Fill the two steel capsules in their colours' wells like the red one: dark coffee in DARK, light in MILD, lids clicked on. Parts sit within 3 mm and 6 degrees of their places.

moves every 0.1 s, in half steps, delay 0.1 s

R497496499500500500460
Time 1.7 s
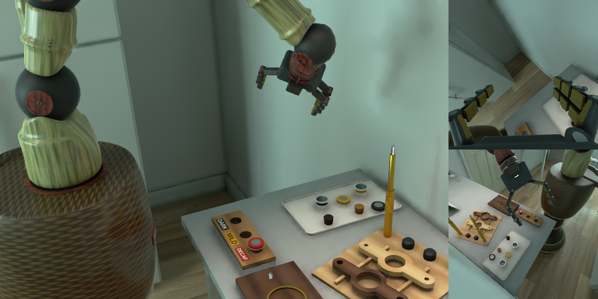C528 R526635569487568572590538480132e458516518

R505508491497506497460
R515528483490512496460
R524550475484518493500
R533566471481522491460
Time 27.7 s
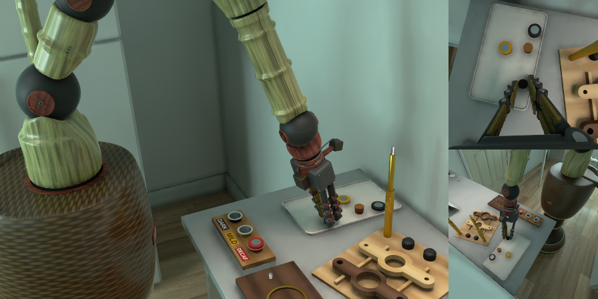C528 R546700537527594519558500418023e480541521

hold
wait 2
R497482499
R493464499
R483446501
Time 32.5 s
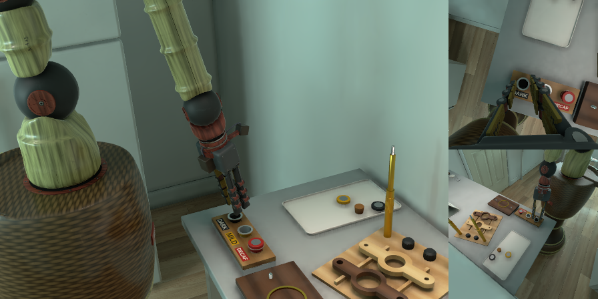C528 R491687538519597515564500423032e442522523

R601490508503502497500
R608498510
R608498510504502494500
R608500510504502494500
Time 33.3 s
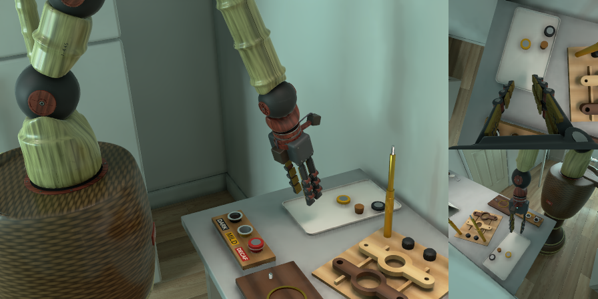C528 R535686543523595519562501421043e473527525

R601510508502502495500
R586510508502502495500
R570510506504502494500
R549508504
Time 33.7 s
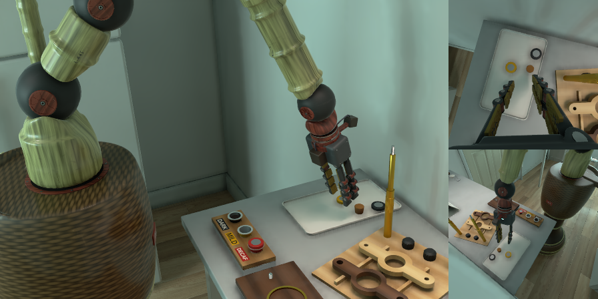C528 R557690545525595520561501421043e484535526

R533506501
R515502500
hold
hold
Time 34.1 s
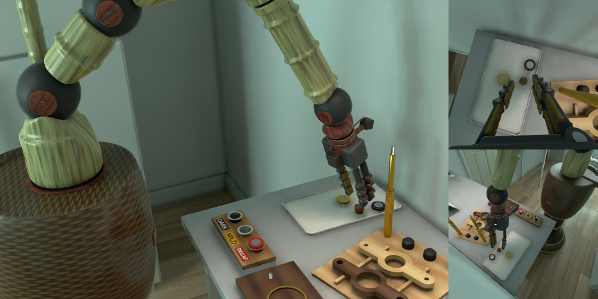C528 R565692546527594521561501421043e488540526

hold
hold
hold
R502510499500500500493
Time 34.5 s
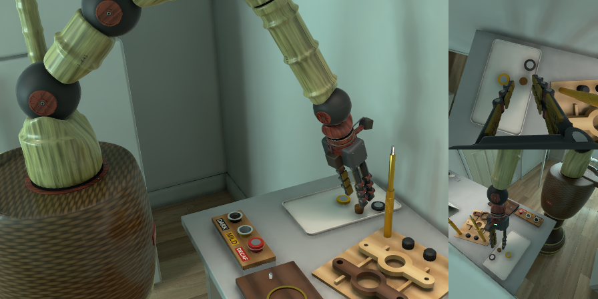C528 R565692546527594521561500420043e488540526

R503522503
R503530503
R503526501
R499518498
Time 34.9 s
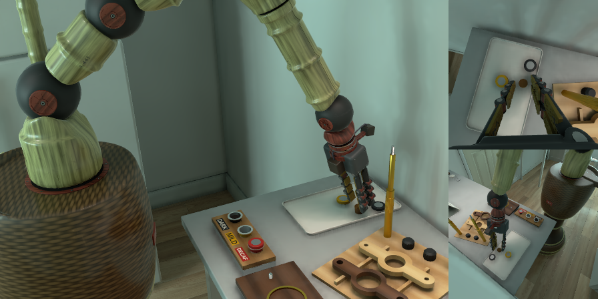C528 R566697547527594521561500420036e490543527

R497508499
hold
hold
R499496498
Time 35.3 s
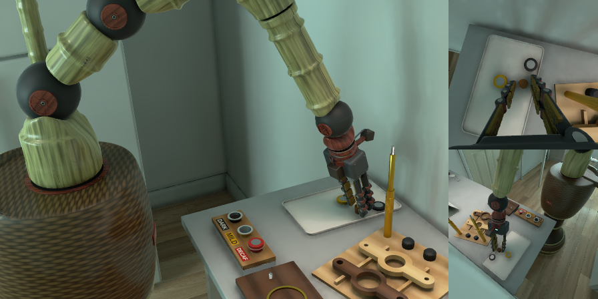C528 R566700547527594521561500420036e491546527

R499498498499500498484
hold
hold
R497496497
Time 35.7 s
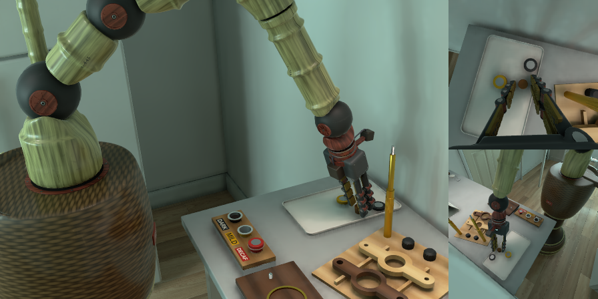C528 R567700547528594521561500420036e491546527

hold
hold
hold
hold
